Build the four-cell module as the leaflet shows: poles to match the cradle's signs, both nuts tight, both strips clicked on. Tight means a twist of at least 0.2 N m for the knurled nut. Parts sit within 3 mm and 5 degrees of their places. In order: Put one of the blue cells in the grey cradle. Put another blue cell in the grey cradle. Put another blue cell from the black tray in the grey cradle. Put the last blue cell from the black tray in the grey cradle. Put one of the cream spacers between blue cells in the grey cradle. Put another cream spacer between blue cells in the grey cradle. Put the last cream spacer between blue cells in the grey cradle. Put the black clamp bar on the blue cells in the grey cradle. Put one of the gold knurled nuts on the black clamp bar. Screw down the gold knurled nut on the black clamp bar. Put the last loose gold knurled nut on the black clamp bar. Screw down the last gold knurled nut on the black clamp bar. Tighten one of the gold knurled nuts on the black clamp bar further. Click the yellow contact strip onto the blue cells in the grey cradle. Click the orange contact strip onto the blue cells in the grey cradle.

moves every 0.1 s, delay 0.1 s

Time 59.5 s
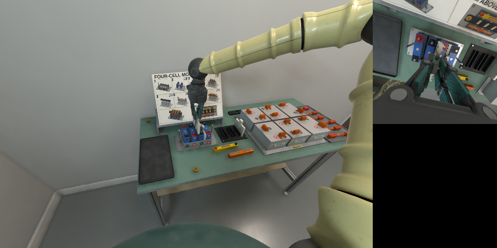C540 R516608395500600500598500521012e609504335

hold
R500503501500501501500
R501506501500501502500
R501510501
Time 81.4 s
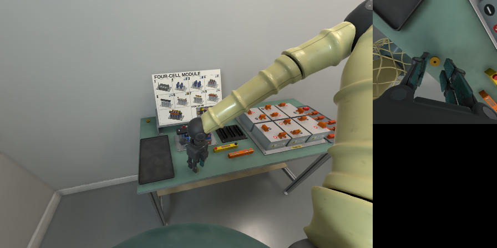C540 R514645344500600501574500567036e605509341

R500522500500500501500
R500517500e497511509
R501509499
R500502500
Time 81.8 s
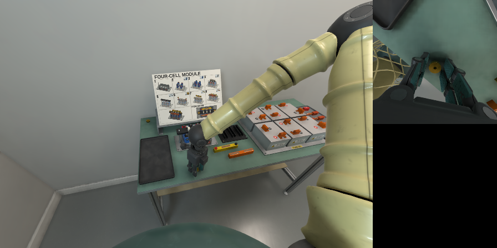C540 R515654344499600500574501567036e603513345

hold
hold
R500500499500500500464
hold
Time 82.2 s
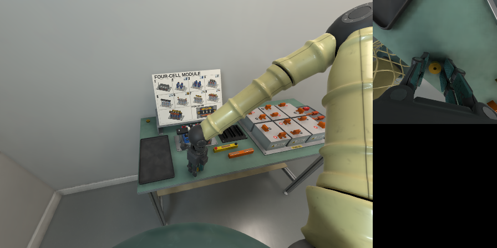C540 R514654344499600500574501567036e603514345

hold
hold
R499498500
R500490501
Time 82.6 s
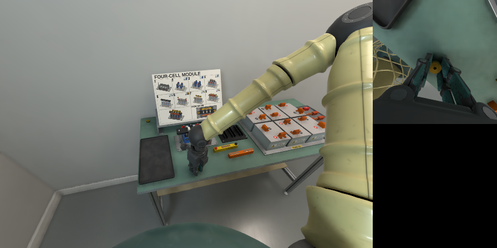C540 R515654344499600500574501567022e603514345

R501479502500498500500
R503467507500489500500e521488482
R506460513500480500500e529492478
R509466520499472499500e530500482
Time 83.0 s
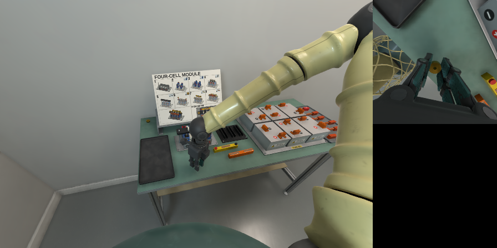C540 R516643346498600501566501575022e608510340

R510475525499466499500e527509489
R510483527500464499500e523512494
R511488526500464500500e520513496
R512490526500463500500e519514496
